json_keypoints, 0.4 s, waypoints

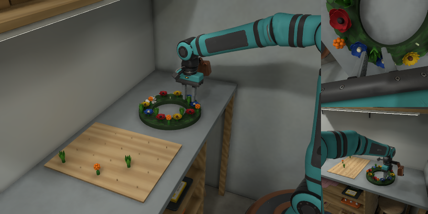R 642 -70 61, 0 0 -100, 100 7 0, 32. Camera 36 915 692, 53 -68 -51, -80 -60 -4
{"arm": {"points": [641.8, -69.8, 181.1, 616.2, -71.3, 61.0, 668.2, -67.9, 61.2]}}

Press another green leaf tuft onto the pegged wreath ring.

{"arm": {"points": [641.9, -56.6, 205.9, 616.1, -58.2, 85.8, 668.2, -54.8, 85.9]}}
